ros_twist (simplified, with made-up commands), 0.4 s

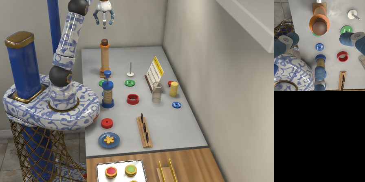R 19 511 364, 0 0 -100, 100 0 0, 68, tips 0 -42 147, 36 21 147, -36 22 147. Base. Camera 898 -1050 1165, -31 75 -59, 91 41 4

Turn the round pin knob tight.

twist: {linear: {x: 0.002, y: 0.002, z: -0.003}, angular: {x: 0.00, y: 0.00, z: 0.00}}
gripper: {position: 0.070}
thumb: {thumb_x: 0.000, thumb_y: 0.000, thumb_z: 0.000}
index: {index_x: 0.000, index_y: 0.000, index_z: 0.000}
middle: {middle_x: 0.000, middle_y: 0.000, middle_z: 0.000}
cmd_vel: {linear: {x: 0.000, y: 0.000}, angular: {z: 0.000}}
